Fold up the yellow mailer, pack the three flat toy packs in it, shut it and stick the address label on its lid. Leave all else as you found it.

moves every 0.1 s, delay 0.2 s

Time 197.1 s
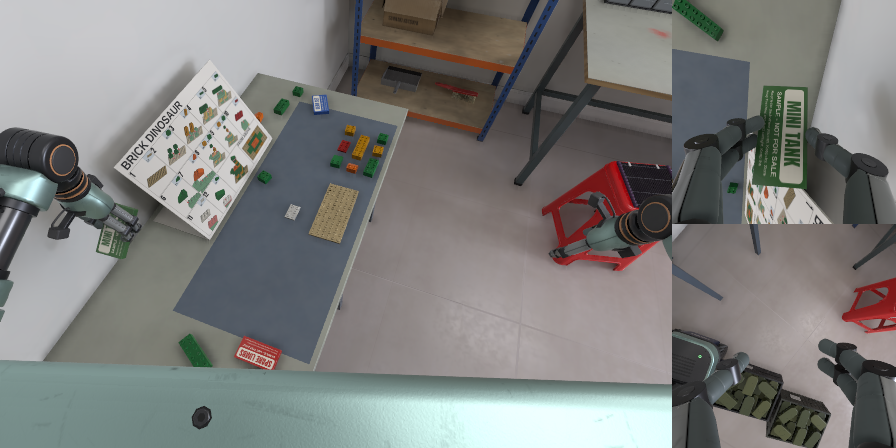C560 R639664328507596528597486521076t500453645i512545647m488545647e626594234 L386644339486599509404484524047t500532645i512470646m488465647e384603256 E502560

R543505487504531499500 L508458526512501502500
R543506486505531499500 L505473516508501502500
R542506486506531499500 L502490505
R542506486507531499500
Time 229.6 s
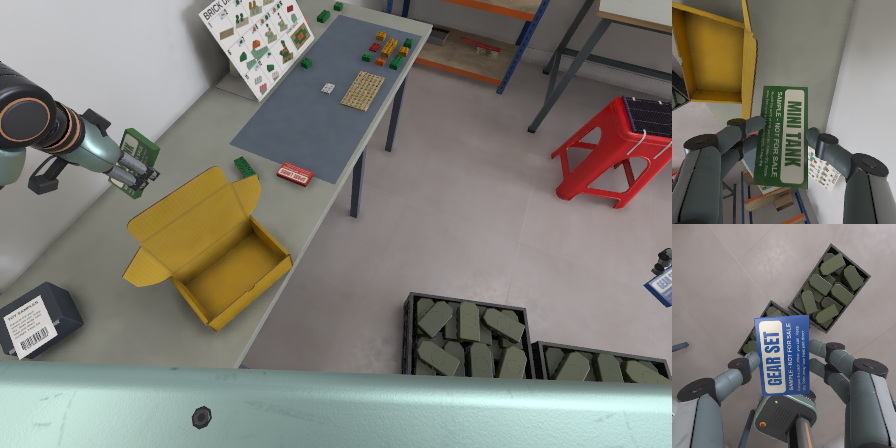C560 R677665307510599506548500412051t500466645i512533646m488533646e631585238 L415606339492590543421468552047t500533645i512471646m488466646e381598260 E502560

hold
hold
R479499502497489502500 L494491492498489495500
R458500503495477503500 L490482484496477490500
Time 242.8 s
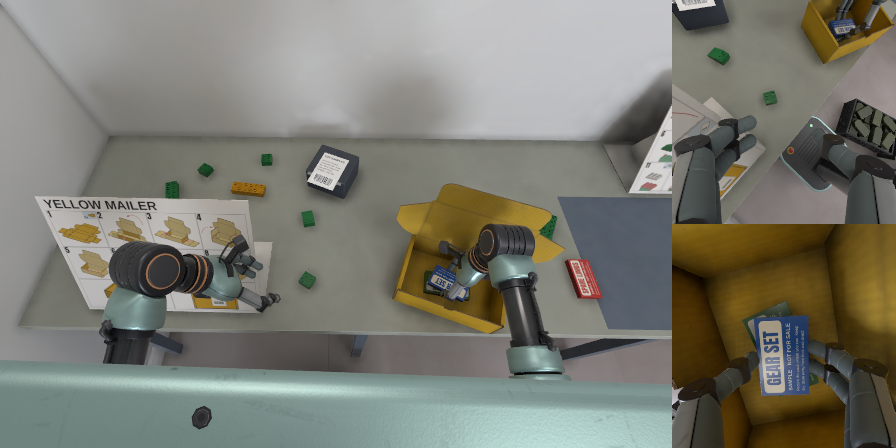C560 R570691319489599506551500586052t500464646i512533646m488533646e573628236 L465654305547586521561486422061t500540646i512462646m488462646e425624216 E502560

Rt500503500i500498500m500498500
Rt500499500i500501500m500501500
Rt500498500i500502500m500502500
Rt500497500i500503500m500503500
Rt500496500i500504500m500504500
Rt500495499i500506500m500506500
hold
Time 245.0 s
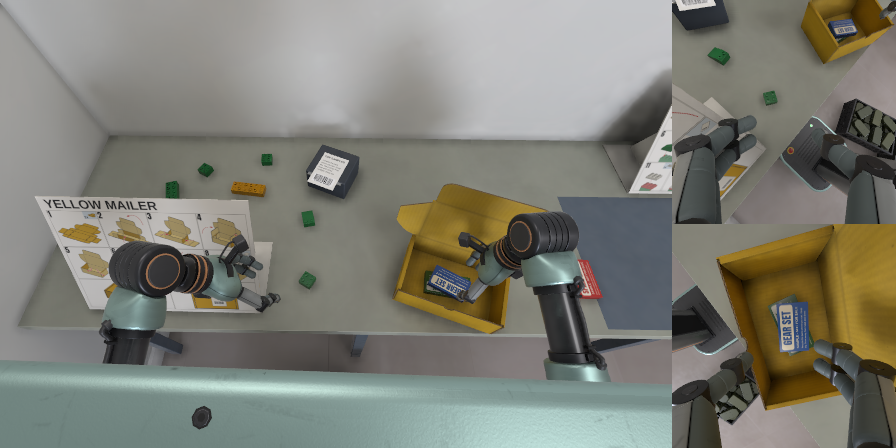C560 R577668306490599505557501582066t500457645i512541646m488541646e593621225 L465654305547585521561486422061t500540646i512462646m488462646e425624216 E502560

R546503481498517500500
R548503489498518500500
R549502496498518500500
R550502502499518500500
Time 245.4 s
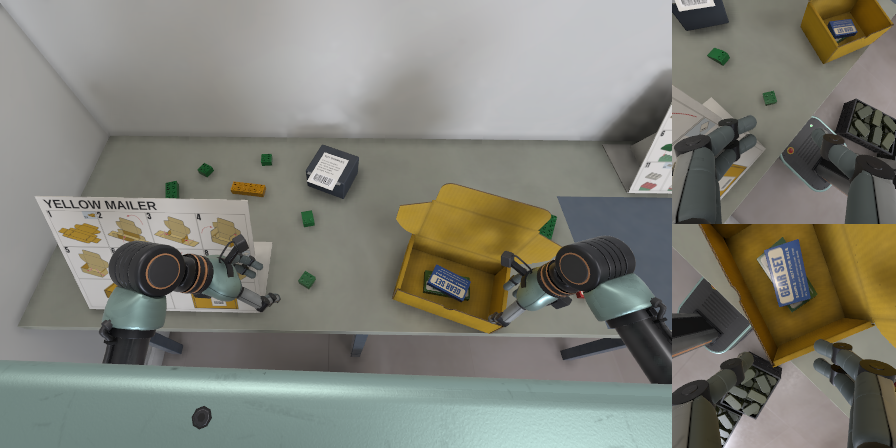C560 R593670298490599504572504569066t500457645i512541646m488541646e620600219 L465654305547585521561486422061t500540646i512462646m488462646e425624217 E502560

R549502508500518499500
R550502513501518499500
R547502516502517499500
R547501519502517499500
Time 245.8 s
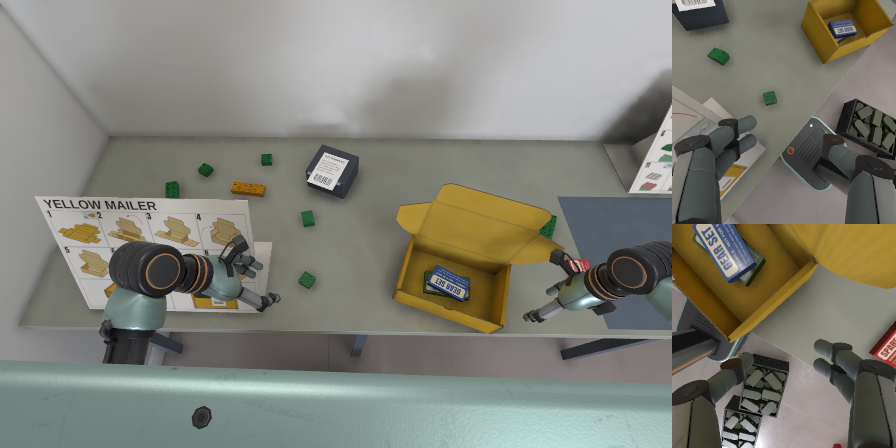C560 R613671299492600505588505548066t500457645i512541646m488541646e630585223 L465654305547586521561486422061t500540646i512462646m488462646e425624216 E502560

R544501521502517499500
R543501523503516498500
R542502524503515498500
R541501525503515498500
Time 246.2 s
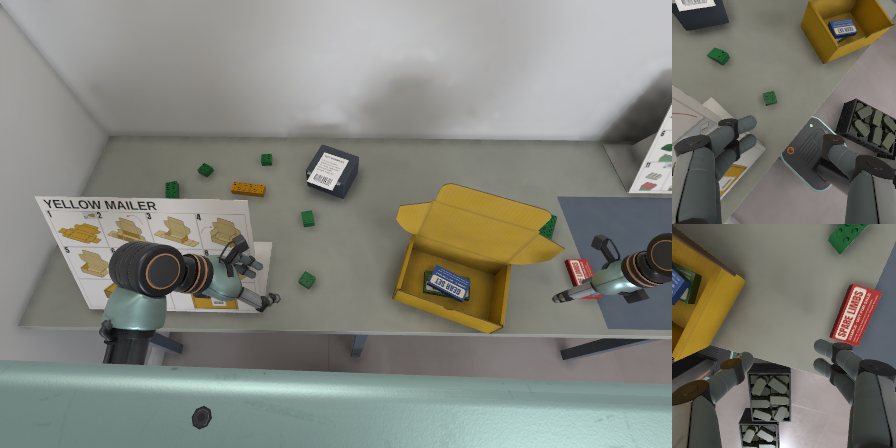C560 R636672310495599510598503522066t500457645i512541646m488541646e629588229 L465654305547586521561486422061t500540646i512462646m488462646e425624216 E502560

R540501529503515498500
R536501528503513498500
R522500519502508498500
R507499507
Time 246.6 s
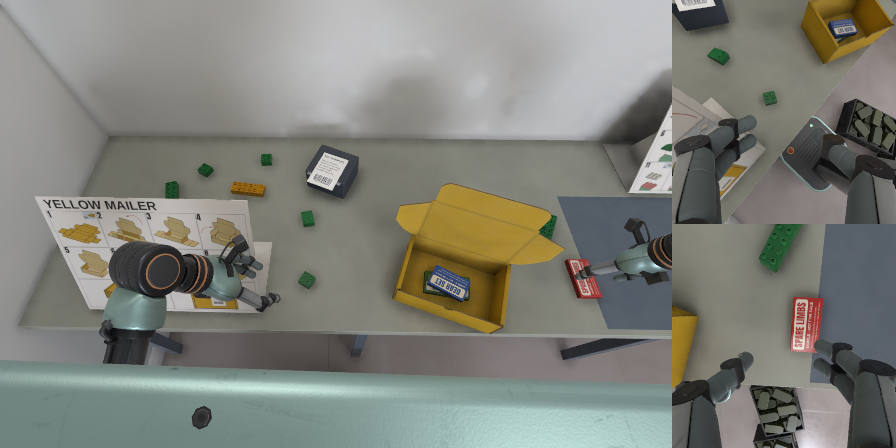C560 R651673320498599514600501503066t500457645i512541646m488541646e624596241 L465654305547586521561486422061t500540646i512462646m488462646e425624216 E502560

R499498500501500499500
hold
hold
hold
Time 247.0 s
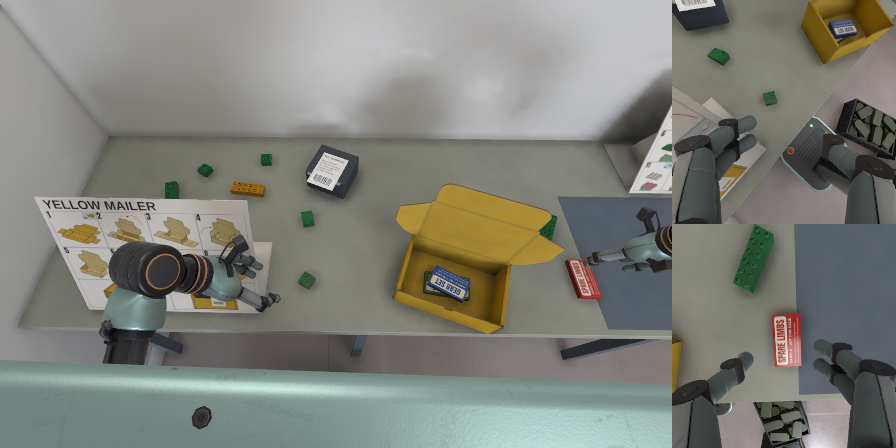C560 R655673323500599516600500499066t500457645i512541646m488541646e623597243 L465654305547586521561486422061t500540646i512462646m488462646e425624216 E502560

R501511500t500501500
R502522500t500505500i500496500m500496500
R501528500t500502500i500498500m500498500
R502527500t500506500i500495500m500495500
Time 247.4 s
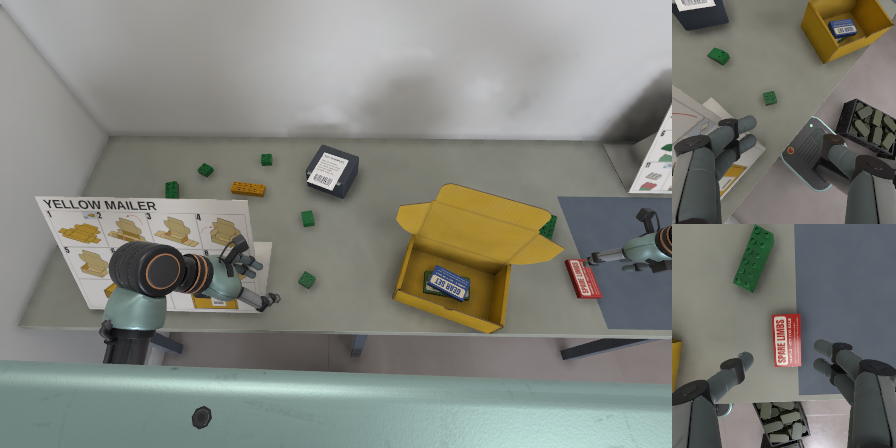C560 R655677323500599516600500499066t500458645i512541646m488541646e621600245 L465654305547586521561486422061t500540646i512462646m488462646e425624216 E502560

R501531500t500500501i500501500m500500501
R500533499t500499500i500501500m500501500
R499525499t500498500
R499515499m500501500
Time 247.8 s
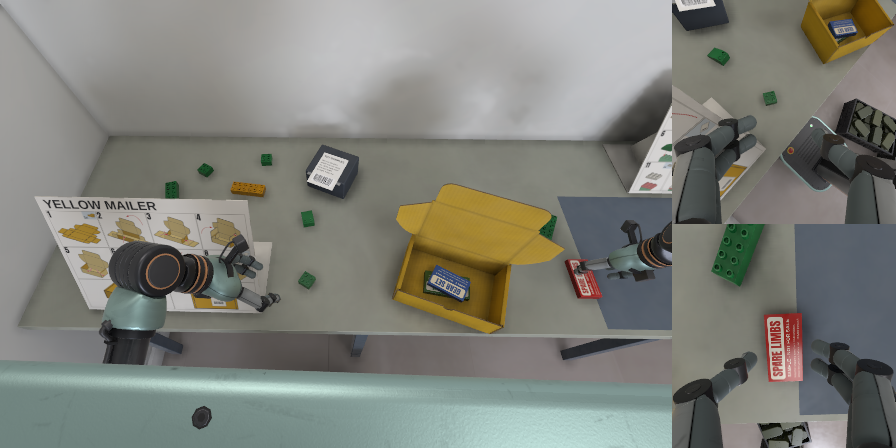C560 R656691323500599516600501499060t500461646i512538646m488538647e615604253 L465654305547586521561486422061t500540646i512462646m488462646e425624216 E502560

R499506500
hold
R499499499
hold
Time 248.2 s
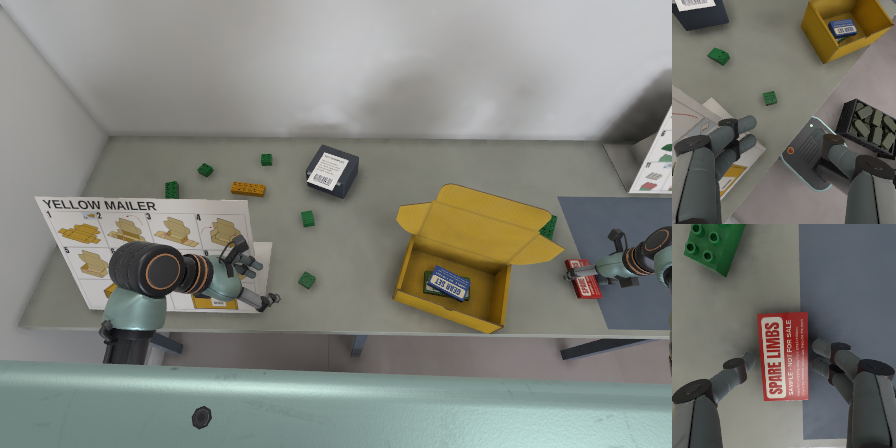C560 R656696323500599516600500499062t500460645i512539646m488539647e613605256 L465654304547586521561486422061t500540646i512462646m488462646e425624216 E502560

Rt500504500i500496500m500496500
Rt500505500i500495500m500495500
Rt500505500
Rt500505500i500495500m500495500
Rt500505500i500495500m500495500
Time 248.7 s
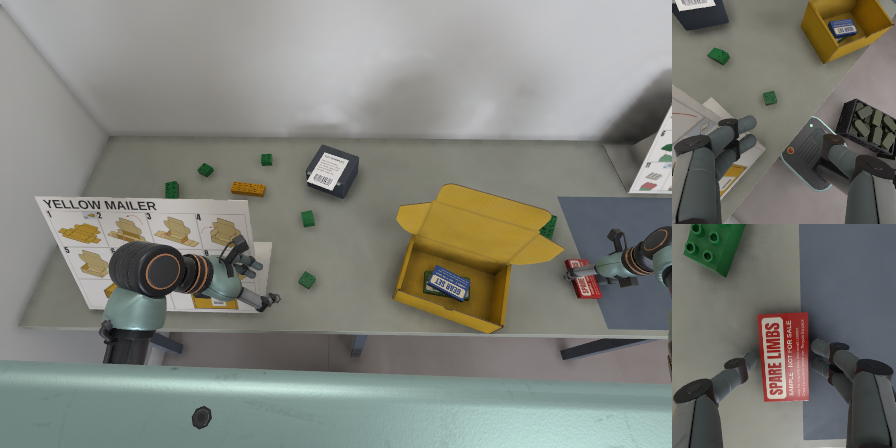C560 R656696323500599516600500499055t500464645i512535646m488537647e613605256 L465654305547586521561486422061t500540646i512462646m488462646e425624216 E502560

Rt500505500i500495500m500495500
Rt500499500i500501500m500495500
Rt500499500m500495500
Rm500495500
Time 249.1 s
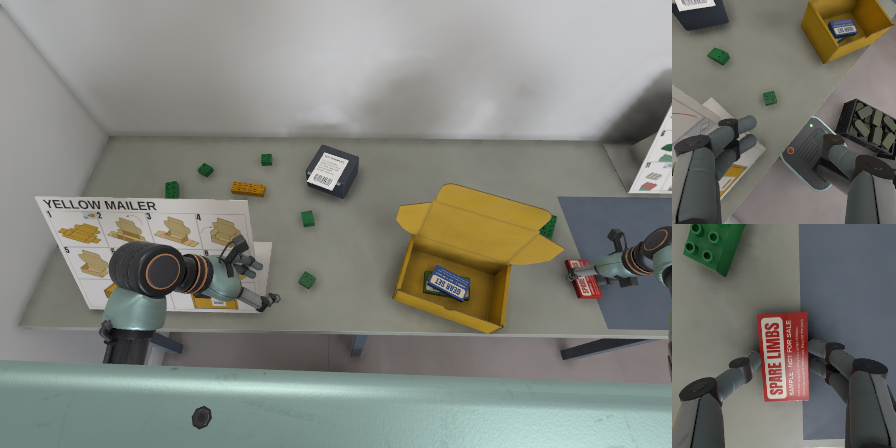C560 R656696323500599516600500499050t500467646i512533647m488535647e613605256 L465654305547586521561486422061t500540646i512462646m488462646e425624216 E502560

Rm500495500
Rt500501500i500499500m500499500
Rt500506499i500496500m500496499
Rt500510498i500493499m500493498
Rt500512497i500491498m500490498
hold
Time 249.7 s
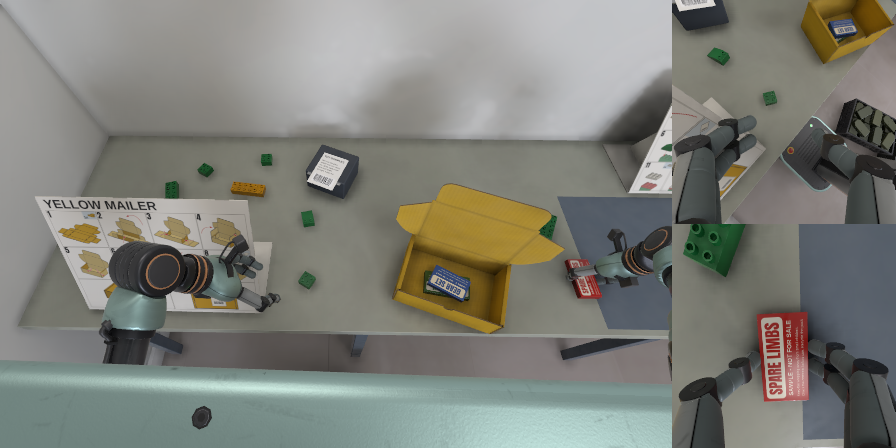C560 R656696323500599516600500499047t500468645i512532646m488532646e613605256 L465654305547586521561486422061t500540646i512462646m488462646e425624216 E502560

R499499499t500511498i500491499m500490499
Rm500490498
hold
R499497499
R499489499
R500478499
R500466498
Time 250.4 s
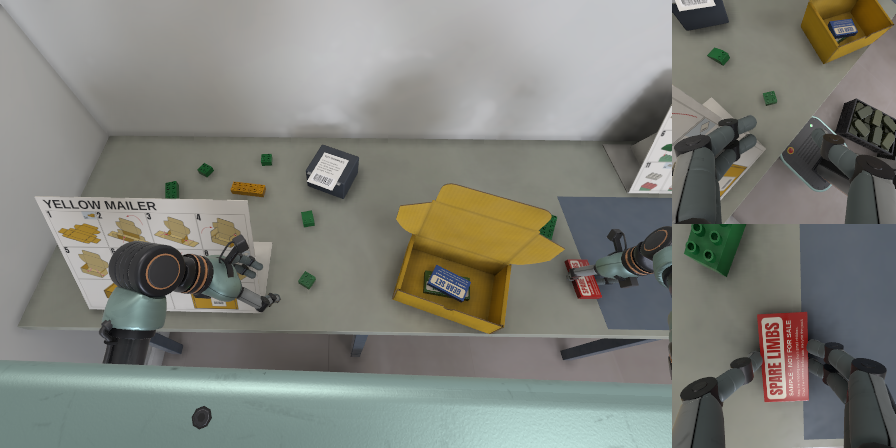C560 R656693323500599516600500499047t500468645i512532647m488532646e613605254 L465654304547586521561486422061t500540646i512462646m488462646e425624216 E502560

R499457496
R494453492
R489456488
R490472490
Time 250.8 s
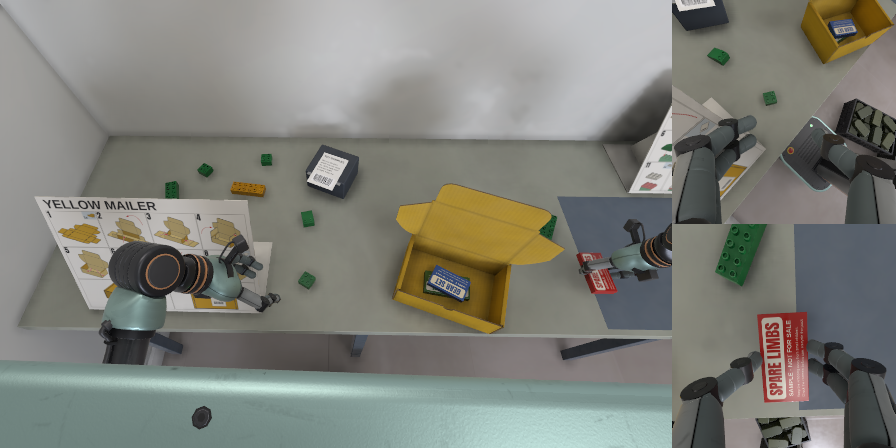C560 R655679322501599516600500499047t500468645i512532647m488532646e621599244 L465654304547586521561486422061t500540646i512462646m488462646e425624216 E502560

hold
hold
hold
hold
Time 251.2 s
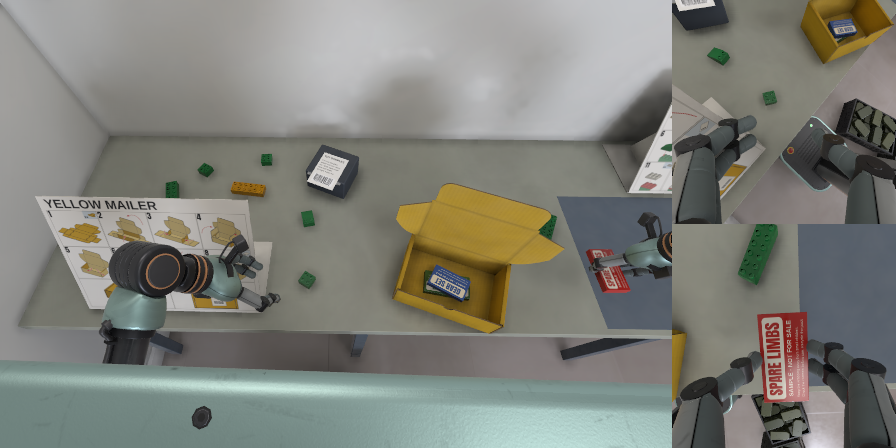C560 R653672320500599516600500499047t500468645i512532647m488532646e626594238 L465654305547586521561486422061t500540646i512462646m488462646e425624216 E502560

R485498485499495500500
R469498472498489501500
R459498466497486501500
R457498469497485502500
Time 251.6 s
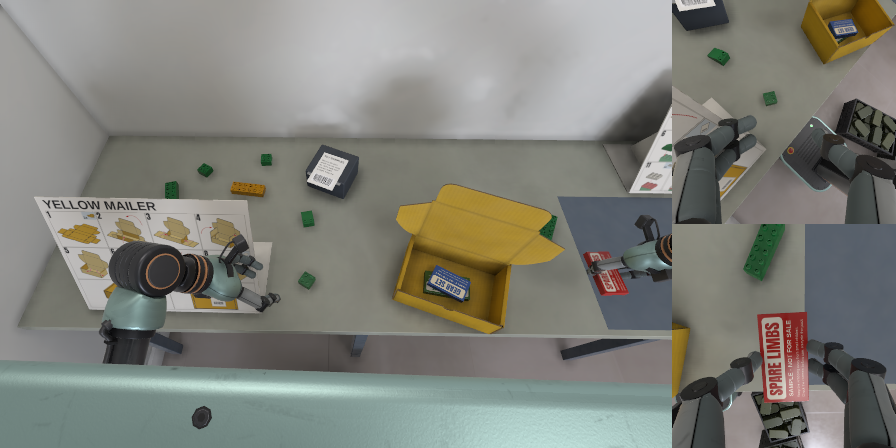C560 R647672314499599514600500506047t500468645i512532647m488532646e628590232 L464654304547586521561486422061t500540646i512462646m488462646e424624216 E502560

R455498472497484502500
R454498475498483502500
R453498478498483502500
R452498481499483502500
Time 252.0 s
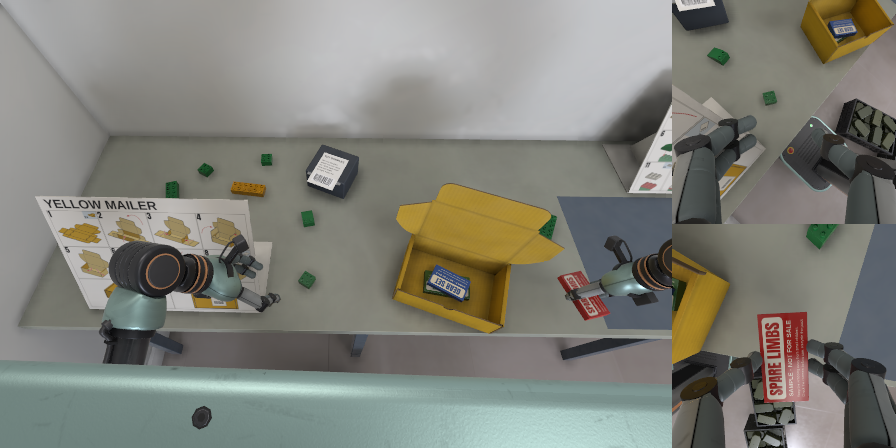C560 R629672303494599510596503528047t500468645i512532647m488532646e633579225 L465654305547586521561486422061t500540646i512462646m488462646e425624216 E502560

R451498484499482502500
R450498488500481501500
R449498495500481501500
R449498502501481501500
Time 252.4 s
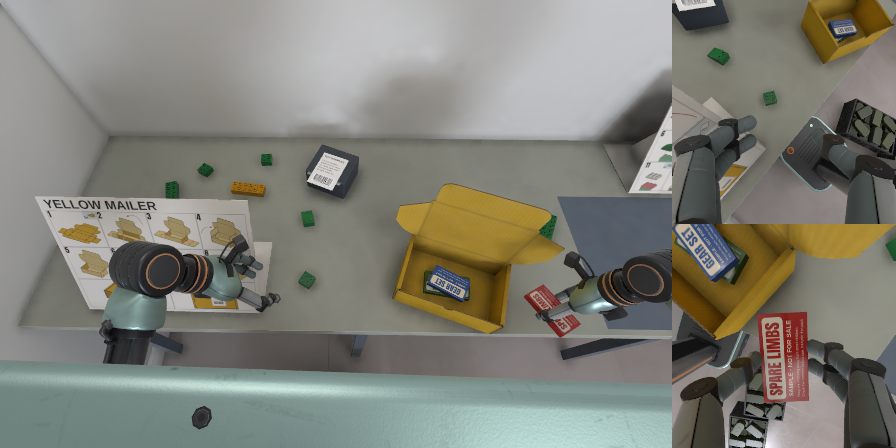C560 R609671296490599507585505552047t500468645i512532647m488532646e631582221 L465654305547586521561486422061t500540646i512462646m488462646e425624216 E502560

R449499509502482501500
R451499516502482500500
R454499523502483500500
R458498529503485500500
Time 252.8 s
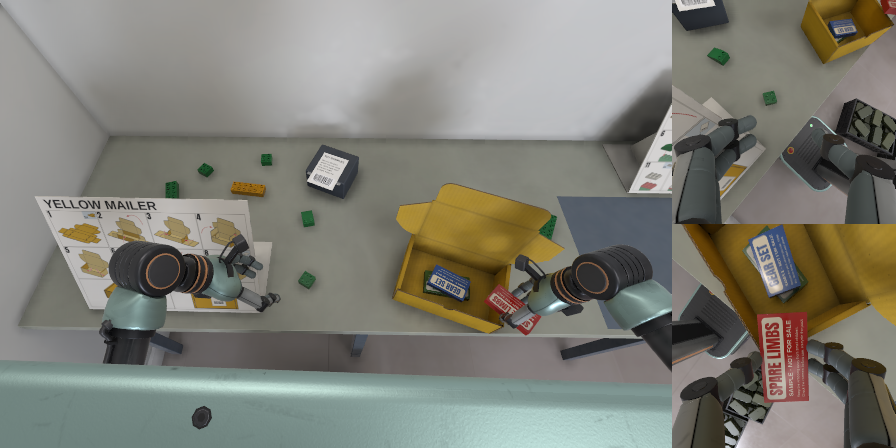C560 R588671300488599506569504573047t500468645i512532647m488532646e612608219 L465654305547586521561486422061t500540646i512462646m488462646e425624217 E502560

R463498535503487500500
R469501536503489500500
R479515528502493500500
R489530515
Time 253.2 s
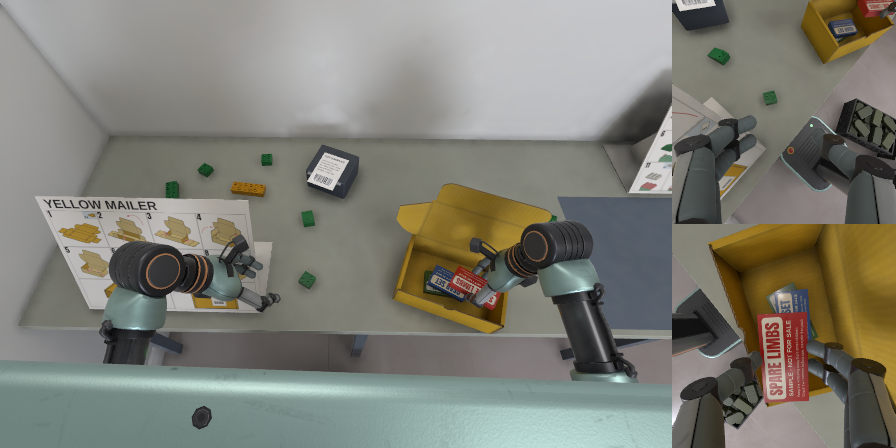C560 R573671314486599507553501585047t500468645i512532647m488532646e586625231 L465654305547586521561486422061t500540646i512462646m488462646e425624216 E502560

R496534506
R498530503
R499521501
R500512500
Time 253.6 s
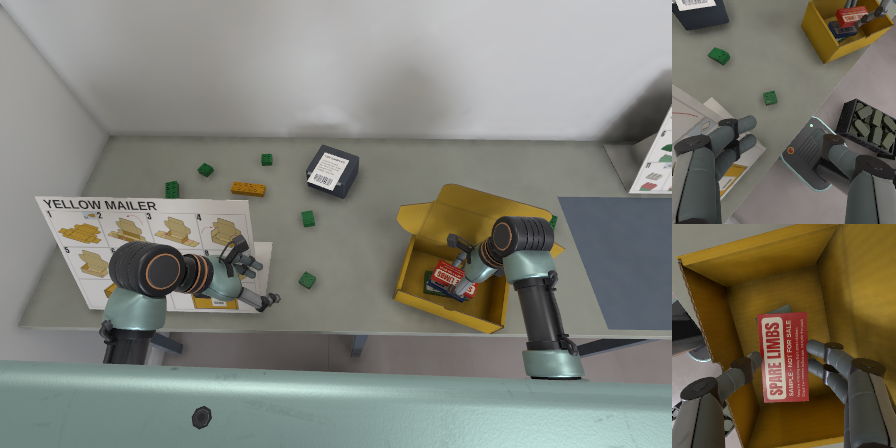C560 R570684318486599507551501586047t500468645i512532647m488532646e577627235 L465654305547586521561486422061t500540646i512462646m488462646e425624216 E502560

R500504499
hold
hold
hold
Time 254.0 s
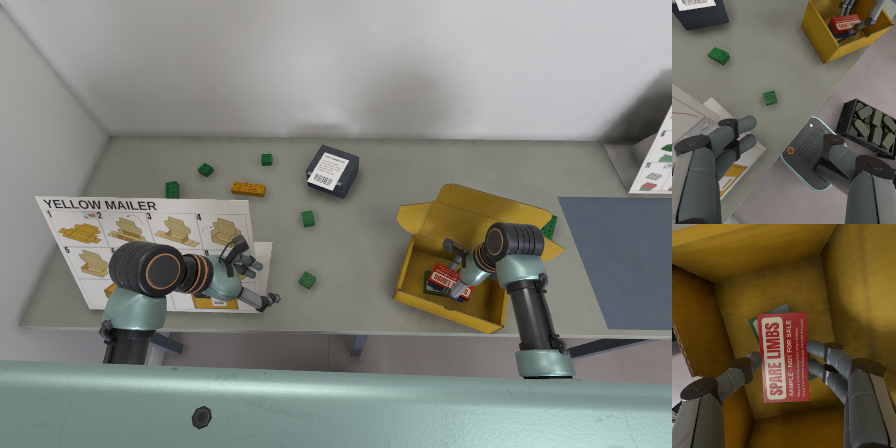C560 R570687318486599508551500586047t500468645i512532647m488532646e576627235 L465654305547586521561486422061t500540646i512462646m488462646e425624216 E502560

hold
Rt500508498i500493498m500493499
Rt500503500i500498500m500498500
Rt500499500i500501500m500501500
Rt500498500i500502500m500502500
Rt500497500i500503500m500503500
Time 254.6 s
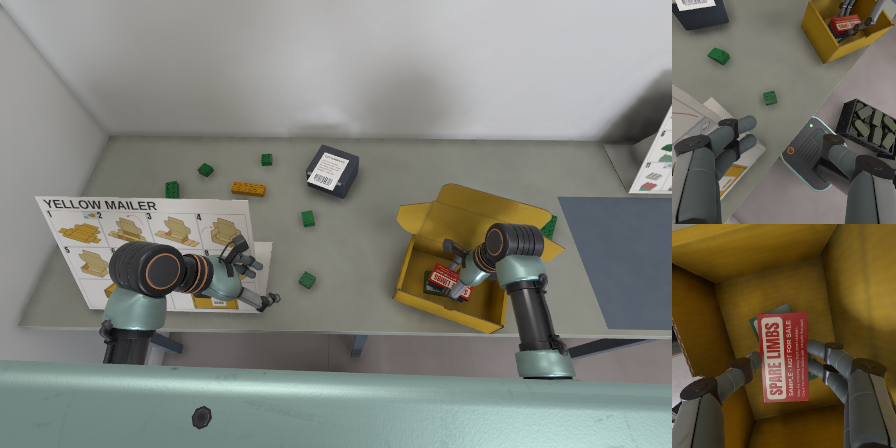C560 R570687318486599508551500586049t500467646i512533647m488533647e576627234 L465654305547586521561486422061t500540646i512462646m488462646e425624216 E502560

Rt500496500i500504500m500504500
Rt500493500i500506500m500506500
hold
hold
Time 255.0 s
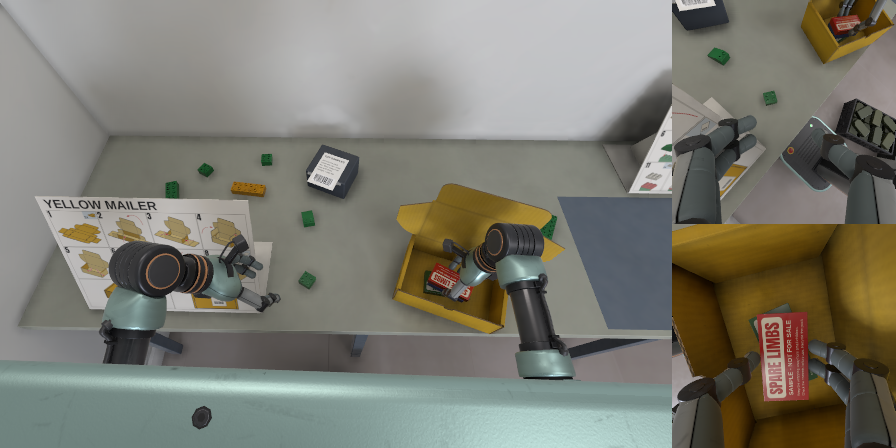C560 R570687318486599508551500586057t500463646i512537647m488537647e576627234 L465654305547586521561486422061t500540646i512462646m488462646e425624216 E502560

hold
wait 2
R500498499
R500490498 L500496499
R499479497 L500492499
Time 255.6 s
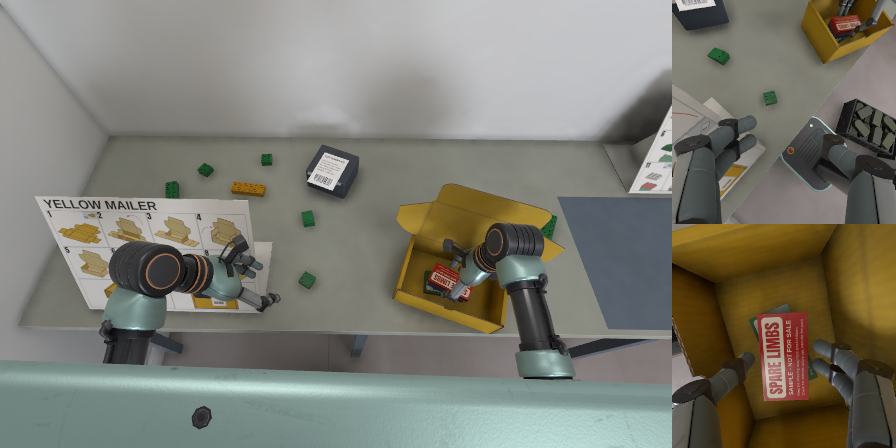C560 R570687318486599508551500586064t500459646i512540647m488540646e576627234 L465654305547586521561486422061t500540646i512462646m488462646e425624216 E502560

R498468494 L500490499
R497460491 L500490499
R494458484 L500490499
R492461477 L500490499
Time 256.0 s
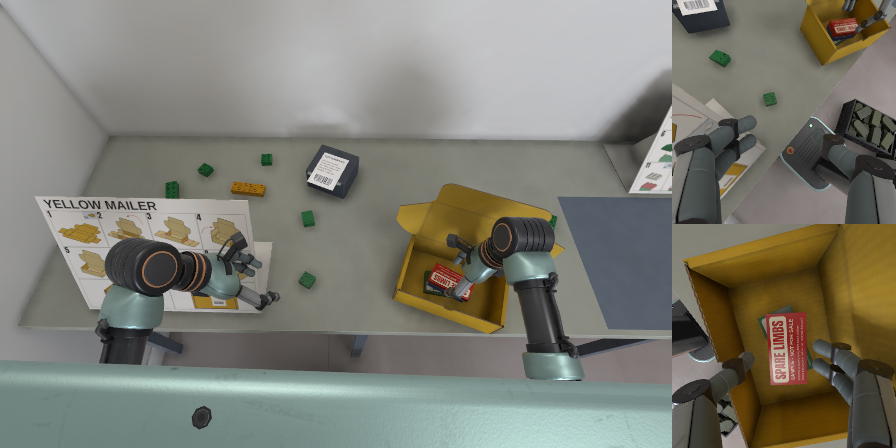C560 R569673316487599508551500586064t500459646i512540647m488540646e579627233 L465650305547586521561486422061t500540646i512462646m488462646e424624217 E502560

R488466469500500500500 L499490499
R487474466 L499491498
R491486477 L499494498
R497494490 L500497499
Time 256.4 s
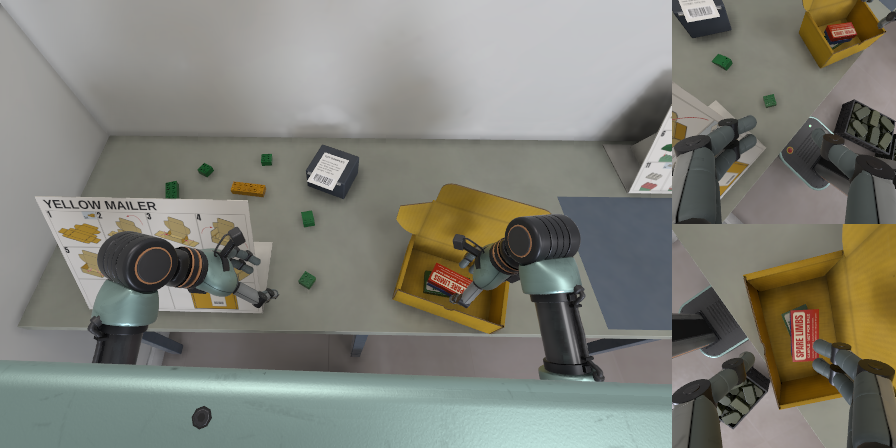C560 R564661304487599508551500586064t500459646i512540647m488540646e580626225 L465647305547586521561486422061t500540646i512462646m488462646e423624219 E502560

hold
hold
hold
hold
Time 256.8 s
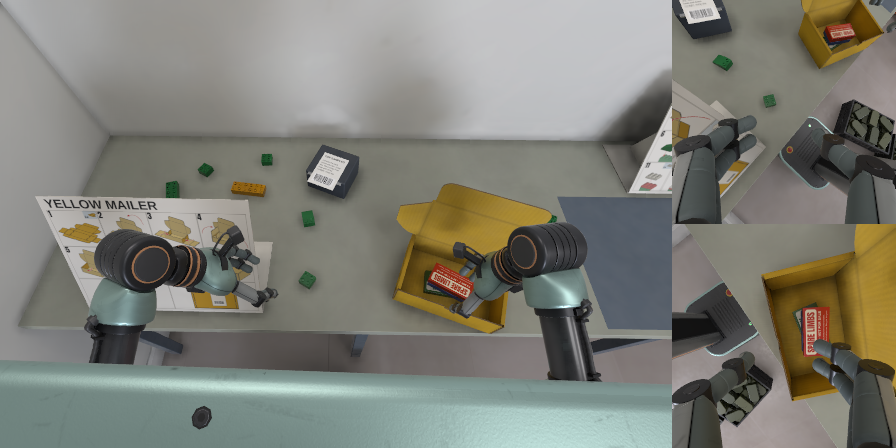C560 R564660303487599508551500586064t500459646i512540647m488540646e580626223 L465646305547586521561486422061t500540646i512462646m488462646e422624219 E502560

Lt500502501i500497501m500498501
Lt500511502i500489502m500490502
Lt500523502i500479502m500482502
Lt500527500i500470500m500471500
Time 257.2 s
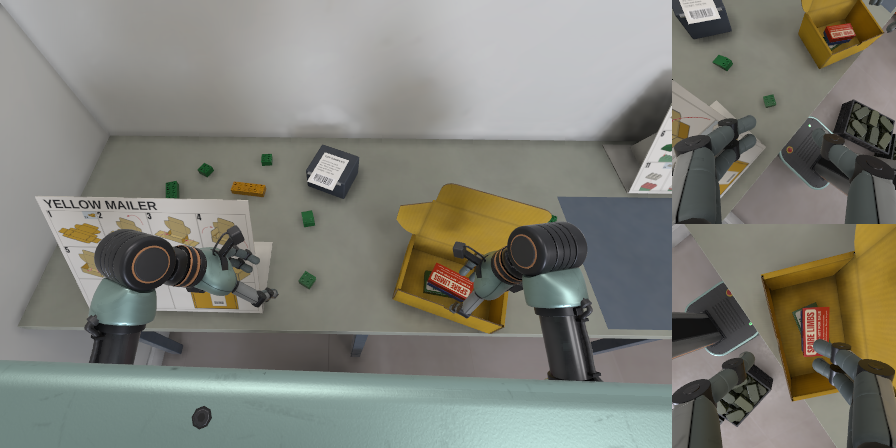C560 R564660303486599508551500586064t500459646i512540647m488540646e580626223 L465646305547585521561486422067t500543647i512459647m488459647e423624219 E502560

Lt500523498i500477499m500473498
Li500483498
Lt500509498
Lt500506499
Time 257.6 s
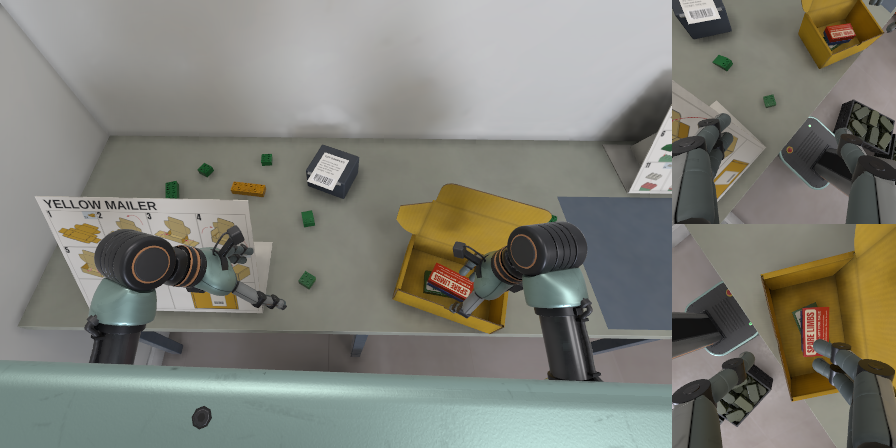C560 R564660303486599508551500586064t500459646i512540647m488540646e580626223 L465646305547586521561486422124t500571646i512430648m488429647e422624219 E502560

Lt500503500
hold
Rt500498501i500502501m500502501 Lt500499500
Rt500490502i500510502m500510502
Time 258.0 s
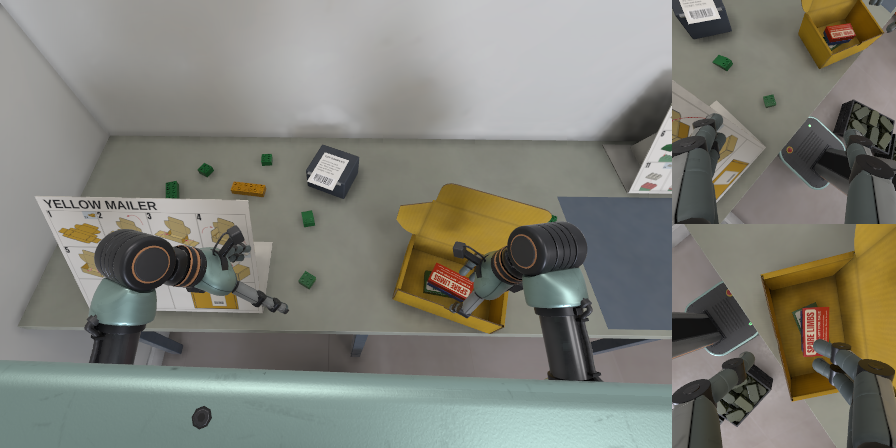C560 R564660303486599508551500586064t500459646i512540647m488540647e580626223 L465646305547585521561486422126t500576646i512426647m488426647e422624219 E502560

Rt500478502i500521502m500518502
Rt500474501i500529500m500528500
Rt500478499i500521499m500521499
Ri500515497m500517497
Rt500492497m500508498
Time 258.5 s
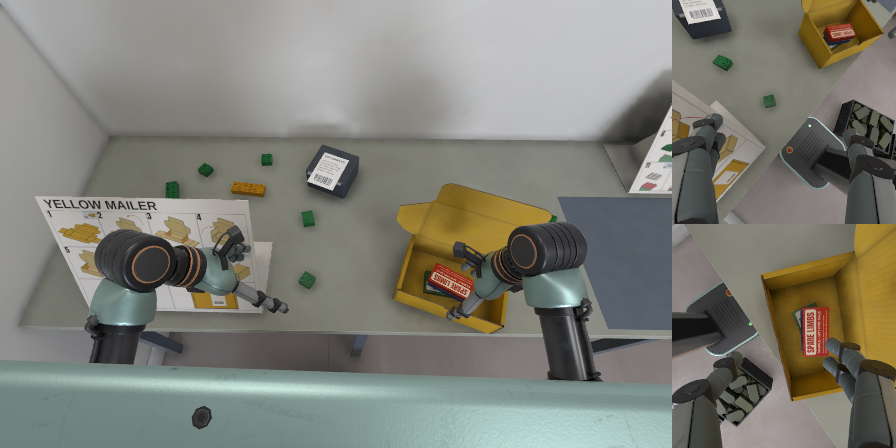C560 R564660303486599508551500586117t500432648i512567649m488566648e580626223 L465646305547585521561486422126t500575646i512426647m488426647e423624219 E502560

Rt500495498
Rt500497499
R495491493501497503500t500508500i500492500m500491500 L500490505501501500500t500492500i500509500m500508500
R486476483503492509500t500513500i500488500m500488500 L499473514502502500500t500488500i500512500m500512500
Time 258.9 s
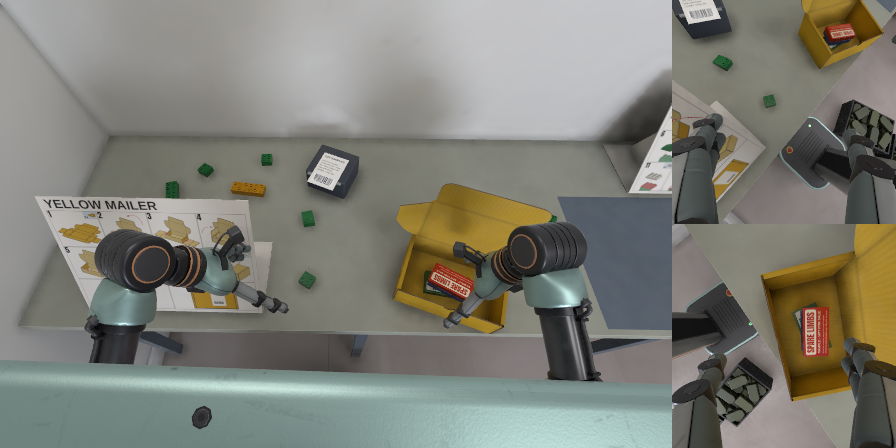C560 R564660303486599508551500586126t500425645i512573647m488573647e580626223 L465646305547586521561486422126t500575646i512426647m488426647e423624219 E502560

R479464483505487514500t500512500i500488500m500488500 L498460523503502501500t500489500m500511500
R474457493506485517500t500509500i500489500m500489500 L497457528503503501500t500491499i500510499m500510499
R473457510507485517500t500507500i500489500m500489500 L497461531503503501500t500493500i500510500m500511500
R474459524508485517500t500506500i500489500m500489500 L496463533503504501500t500494500i500511500m500511500
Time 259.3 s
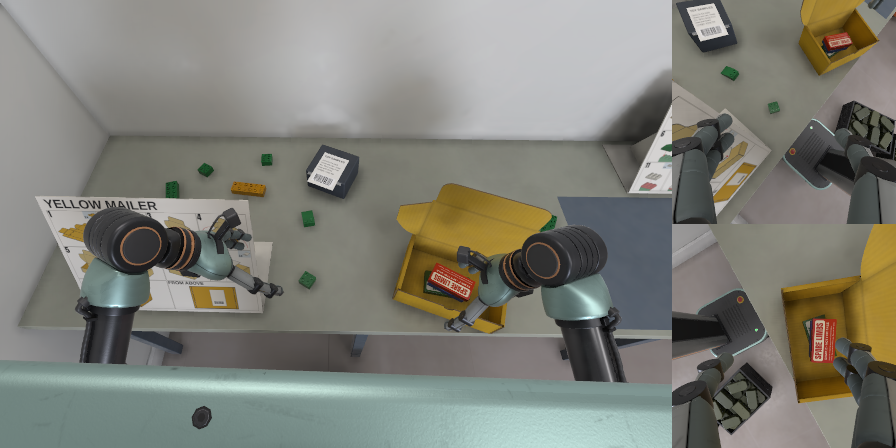C560 R558650298472595510539502592107t500437646i512561647m488561647e594620221 L464635312547585523559489420109t500563646i512437647m488438647e419626236 E502560

R476463533508487516500t500506500i500489500m500489500 L496465535504504501500t500494500i500511500m500512500
R478467538508488514500t500507499i500489496m500489496 L496467538505504501500t500493500i500511499m500511497
R480470541508489513500t500507499i500489492m500489492 L497471540505504501500t500493500i500511495m500512493
R482472544508490512500t500508500i500487487m500487487 L496475543505505501500t500492500i500512490m500513487
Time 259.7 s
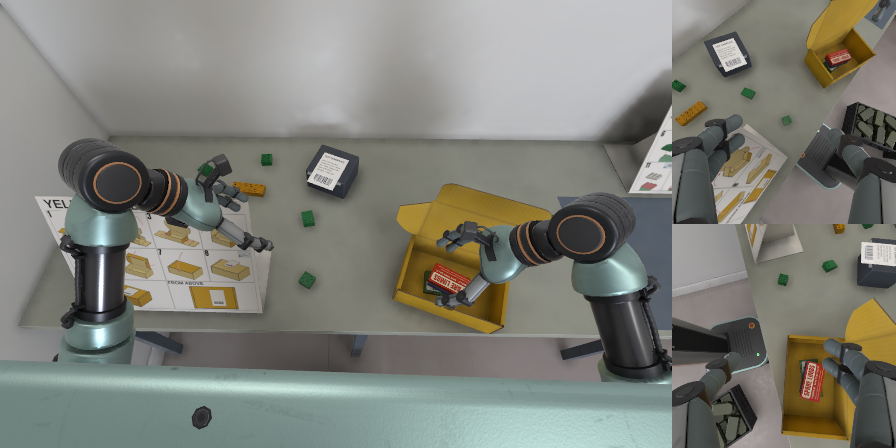C560 R547633308449585512521498598086t500445646i512548647m488548647e595621236 L463620326547585524555493417087t500556646i512450647m488452647e419624258 E502560

R485475545508492511500t500508497i500488487m500488487 L496484544506505501500t500492498i500513485m500512486
R485475547508492511500t500509494i500489491m500489491 L496492547507505500500t500491495i500511488m500511490
R486477546508493510500t500509491i500490496m500490496 L496502546506505500500t500491491i500510493m500510495
R487477548508493509500t500512488i500492499m500492499 L496511546507506501500t500490488i500509498m500506499
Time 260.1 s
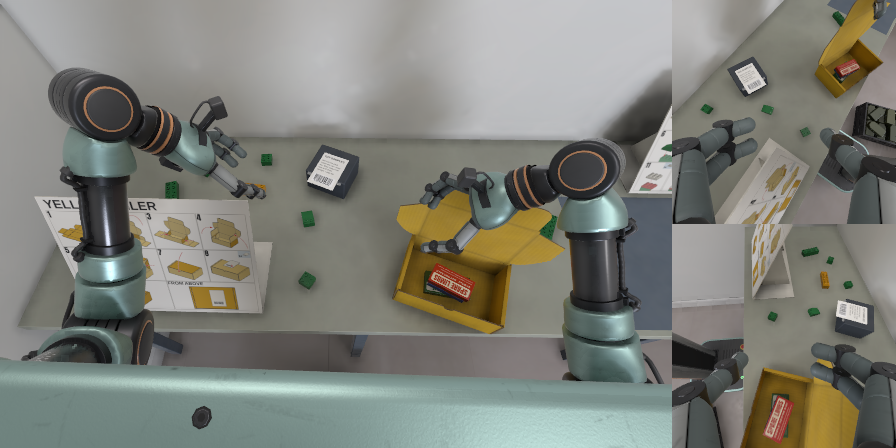C560 R539622327434574513508490599060t500455644i512532633m488531633e586622256 L461612344548583527549500413061t500546645i512467635m488468633e423618274 E502560

R488479549508494508500t500511490 L497521543507505501500t500488488i500506499m500505500
R488480550507494508500t500509493 L498530538506505500500t500490492i500505500m500504500
R489481549507495508500t500507497 L498527526504503500500t500493496
R490481550507495508500t500505499i500499500 L498514511t500494499
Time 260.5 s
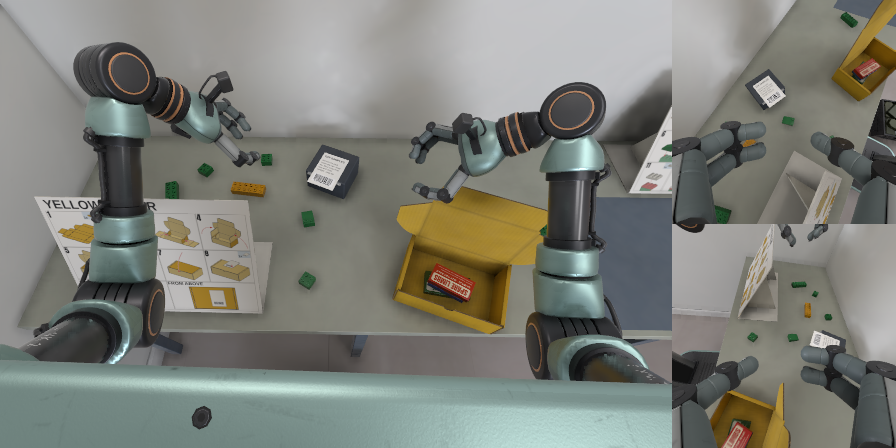C560 R534613347424563513499480598037t500469631i512523631m488523631e578616274 L460618363550581530541508409039t500532632i512476631m488476630e426615281 E502560

R491482550507495507500t500505500 L499503501t500495500
R492483551507496507500t500504500 L500499498501500500500t500496500
R494487540506498505500
R498494519
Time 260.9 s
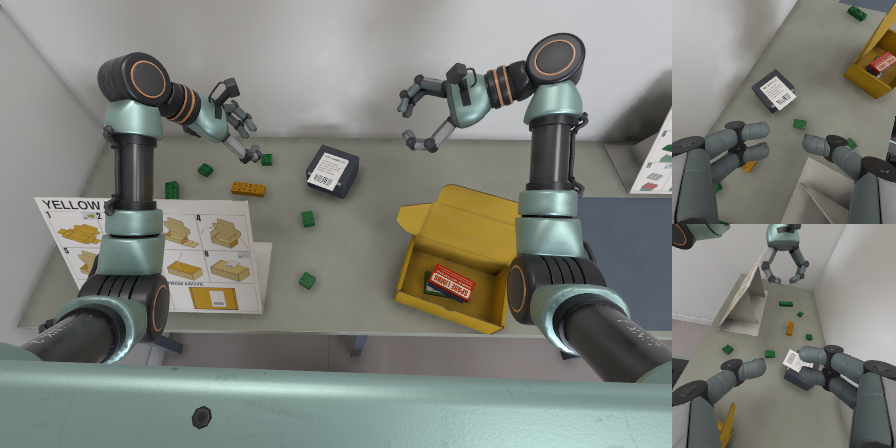C560 R529606369416553511494470595030t500475630i512522631m488522631e573604291 L460623368551580531539510409030t500525629i512478631m488478630e427616281 E502560

R500499504501500500500 L500499498
hold
hold
hold
